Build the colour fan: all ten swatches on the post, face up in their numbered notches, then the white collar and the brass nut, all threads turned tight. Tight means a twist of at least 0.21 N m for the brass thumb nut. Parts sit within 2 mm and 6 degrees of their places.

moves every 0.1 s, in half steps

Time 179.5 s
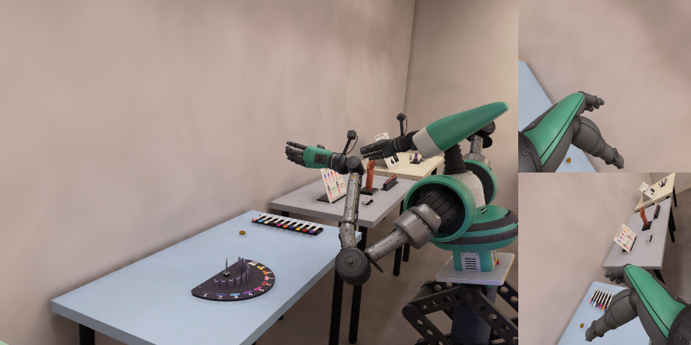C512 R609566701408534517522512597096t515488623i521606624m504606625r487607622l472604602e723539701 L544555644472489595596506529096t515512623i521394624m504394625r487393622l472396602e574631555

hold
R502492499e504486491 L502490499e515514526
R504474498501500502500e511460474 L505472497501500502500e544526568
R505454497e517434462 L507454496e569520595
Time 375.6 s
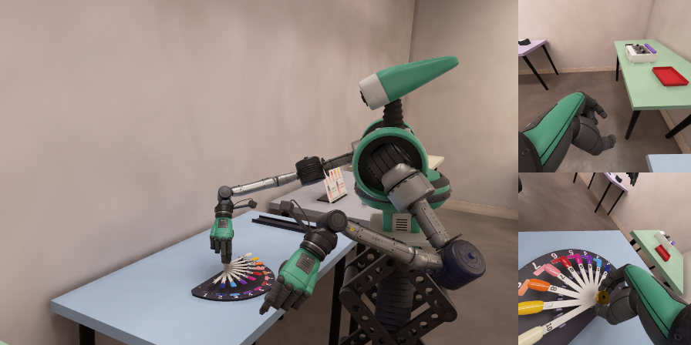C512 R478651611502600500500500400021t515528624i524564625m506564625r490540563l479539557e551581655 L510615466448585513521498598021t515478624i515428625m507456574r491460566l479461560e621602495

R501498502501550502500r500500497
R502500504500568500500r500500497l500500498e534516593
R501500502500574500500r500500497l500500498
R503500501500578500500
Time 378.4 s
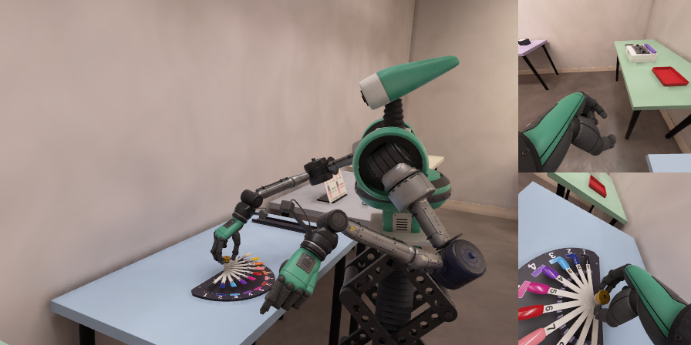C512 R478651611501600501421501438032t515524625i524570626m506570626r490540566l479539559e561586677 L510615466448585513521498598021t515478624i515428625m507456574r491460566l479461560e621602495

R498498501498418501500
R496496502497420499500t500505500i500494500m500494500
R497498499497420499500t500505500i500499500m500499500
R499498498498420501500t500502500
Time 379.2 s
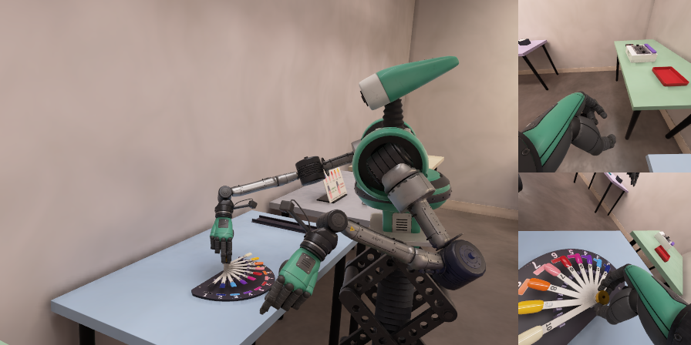C512 R478651611501600500502500400021t516528624i524564625m506564625r490541564l479539557e551581655 L510615466448585513521498598021t515478624i515428625m507456574r491460566l479461560e621602495

R501498502501538502500t500516495r500500497l501501497
R502498504500564500500t500514496m500495498r500500497e532516594
R501500502500574500500m500494498r500500497l500500498
R500500500500576500500t503514496m500492497r500500497l500500498
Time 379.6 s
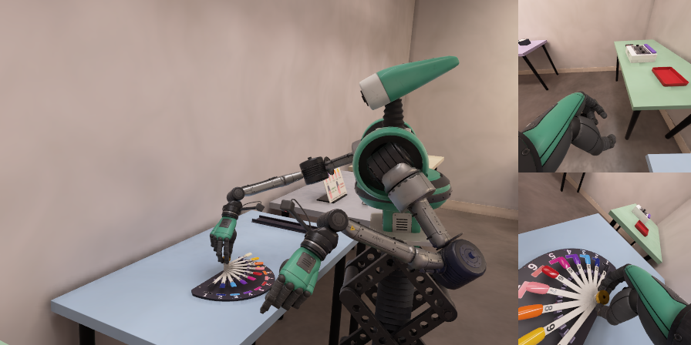C512 R478651611501600500460501408020t514529624i524564626m506564625r490541560l479540554e556583669 L510615466448585513521499598021t515478624i515428625m507456574r491460566l479461560e621602495

R502500499498578501500t503515496i498492498l500500498e528508555
R501500502498582501500r500501497l500501498
R503500501500582500500t503515496
R502500499500582500500l500501499
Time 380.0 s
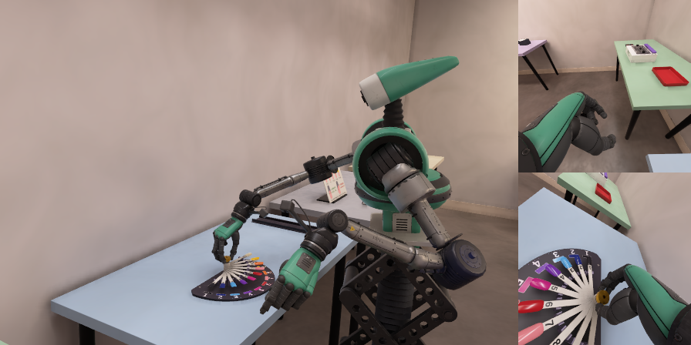C512 R478651611500600499417500444020t514529624i524564626m506565625r490541557l479541552e561584678 L510615466448585513521498598021t515478624i515428625m507456574r491460566l479461560e621602495

R500500500500584500500r499501499l500501499
R500500500500598500500
R500500500502614499500
R498500501502624499500
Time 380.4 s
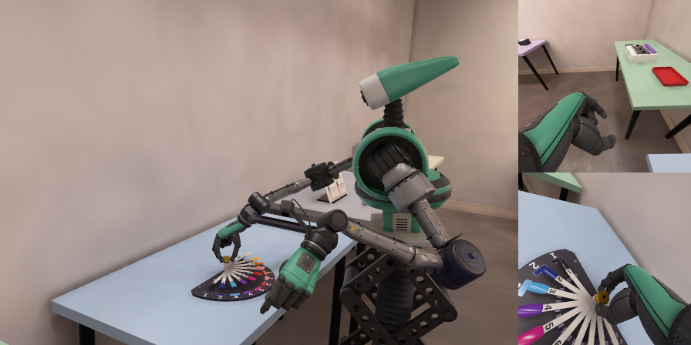C512 R478651611500600499401500511020t514529624i524564626m506564625r490542556l478542551e562590673 L510615466448585513521499598021t515478624i515428625m507456574r491460566l479461560e621602495

R499498503502624499500t503513497i499493498m500493498r500501499e478522401
R501498502502588499500t501506499i500497499m500497499
R501500502502534499500t500501500i500501500m500501500r500499500
R501500502502466499500t500500499i500502500m500502500r500499500
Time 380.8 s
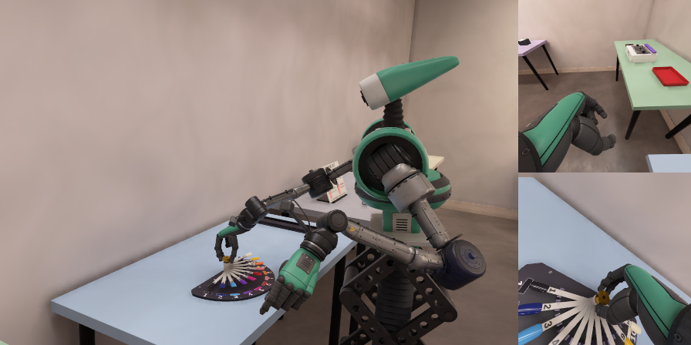C512 R478651611500600499416501554023t514527625i524565626m506565626r490542556l478542551e559593659 L510615466448585513521498598021t515478624i515428625m507456574r491460566l479461560e621602495

R501500502502414499500t500499500i500503500m500502500e513486574
R503500501502386499500t500499500i500503500m500503500
R503502501499378498500t500497500i500505500m500504500r500500501l500500501
R501500502497388499500t500496500i499505500m500505500r500499504
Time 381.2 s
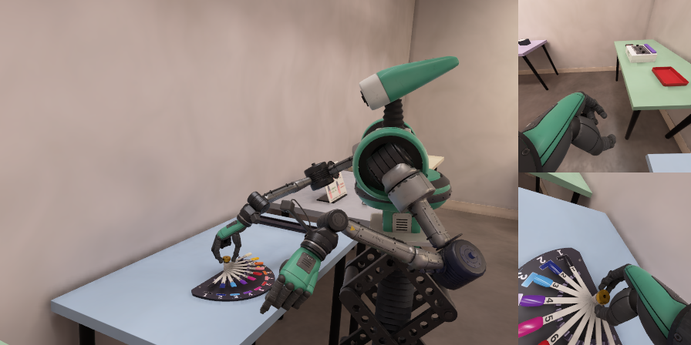C512 R479651611501600500402501480030t514525624i524569626m506569626r490542557l478542551e562590674 L510615466448585513521499598021t515478624i515428625m507456574r491460566l479461560e621602495

R501498502497404499500l501498505e495464534
R500498500498414501500t501503500i500496500m500497500r500499508l501497508
R498498501498418501500t501506500i500494500m500494500e483472497
R498498501498420501500i500494500m500494500
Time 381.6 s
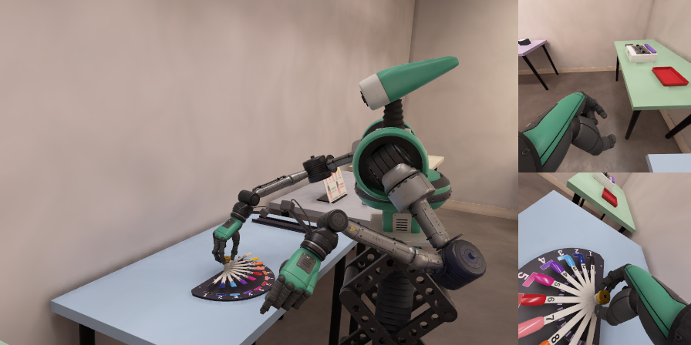C512 R478651611500600500431500428025t515527625i524567626m506567626r490540565l479539559e560583678 L510615466448585513521499598021t515478624i515428625m507456574r491460566l479461560e621602495

R496496502498422501500t500505500i500493500m500499500
R500500500499424498500t500505500i500498499m500500499
R500500500500422500500t500504499i499496499m500496499
R497498499500422500500t500509497i499494498m500493498r500500498l500501498
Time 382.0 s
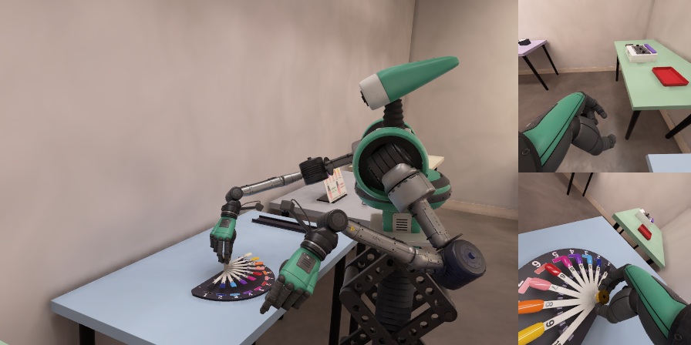C512 R478651611501600500478500402022t515529625i524566626m506566626r490540566l479539560e556583668 L510615466448585513521499598021t515478624i515428625m507456574r491460566l479461560e621602495

R499498498500434500500t501513495i499491497m500491497r500500497l501500497
R500498500500460500500l501501497
R500498500501496502500t500515496i499492498r500500497l501501497
R501498502501536502500r500500497
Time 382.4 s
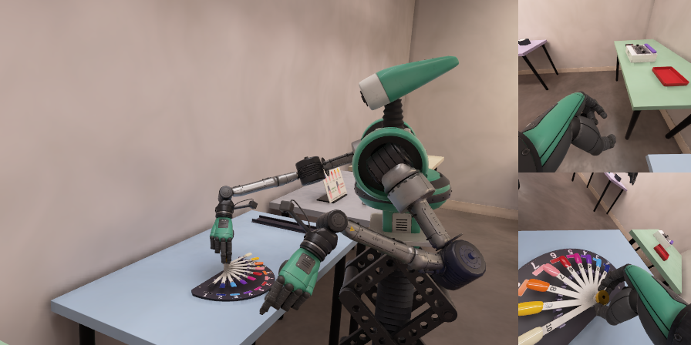C512 R478651611501600500497500400020t515529624i524564625m507564625r490540562l479540556e551581656 L510615466448585513521498598021t515478624i515428625m507456574r491460566l479461560e621602495

R501498502500562500500l500500498e530514590
R501500502500572500500t501515496r500501497l500500498
R501500502500576500500
R502500499498580501500t503514496r500501497l500501498e534514557
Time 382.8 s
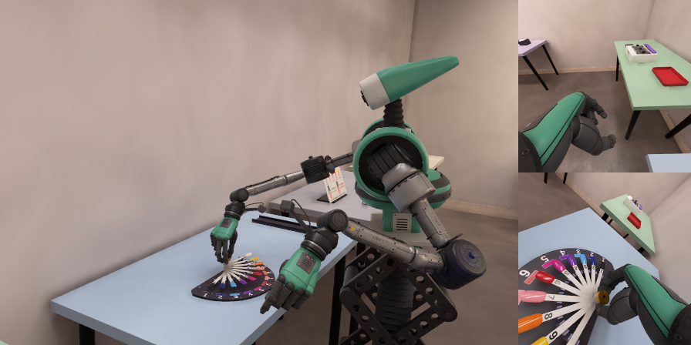C512 R478651611501600500449501414020t514529624i525564626m507565625r490541559l479540553e557583672 L510615466448585513521499598021t515478624i515428625m507456574r491460566l479461560e621602495

R502500499498584501500e533526537
R502500499500584500500
R500500500500584500500r500501499l500501499
R500500500500586500500
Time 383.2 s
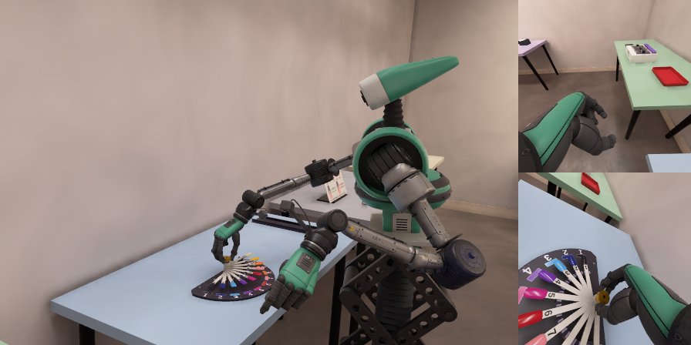C512 R478651611500600499410500457020t514529624i525564626m507565625r490542557l478541552e562587678 L510615466448585513521499598021t515478624i515428625m507456574r491460566l479461560e621602495

R500500500500602500500
R500500500502616499500
R500500500502626499500
R499498503502624499500t503512497i498494498m499494498r500501499e478518401
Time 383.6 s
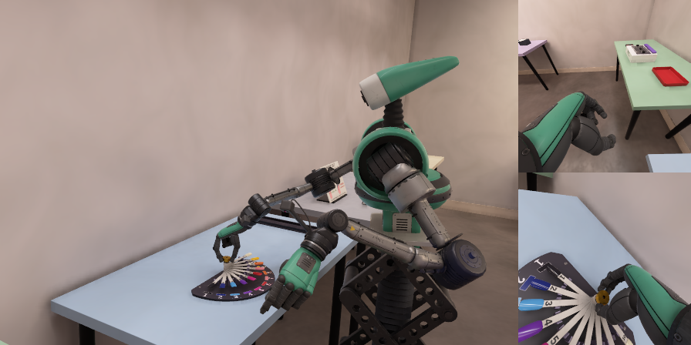C512 R478651611500600498406501535020t514529624i525564626m507565625r490542556l478542551e562594667 L510615466448585513521499598021t515478624i515428625m507456574r491460566l479461560e621602495

R501498502502582499500t501505499i499498499m500498499
R501498502502528499500t499500500i500501500m500501500r500499500
R501500502502460499500t500499500i501501500m500502500r500499501
R501500502502410499500t500499500i500502500m500502500
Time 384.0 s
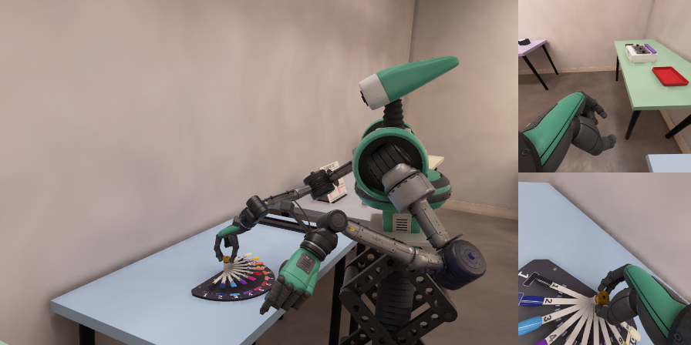C512 R478651611500600499408501539024t515527625i525565626m506566625r490542557l478542551e561595661 L510615466448585513521498598021t515478624i515428625m507456574r491460566l479461560e621602495

R503500501502382499500t500498500i500502500m500502500e518476592
R503500501500378500500t499496500i500506500m500505500r500500501l500500501
R501500502497388499500t500496500i500505500m500504500r500499502l501498503
R500500500497402499500r500499506l501498503
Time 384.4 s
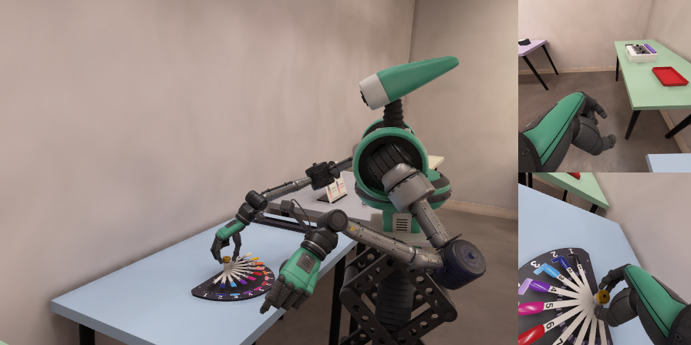C512 R478651611501600500408501461033t514523625i525571626m506571625r490541558l479540553e563590676 L510615466448585513521499598021t515478624i515428625m507456574r491460566l479461560e621602495

R500498500498412501500t501505500i499495500m500497500r500499508l501498507e486466512
R498498501498416501500t501507500m500495500
R497498504498418501500i499494500m500495500
R498498501497418499500t500505500i500499500m500495500
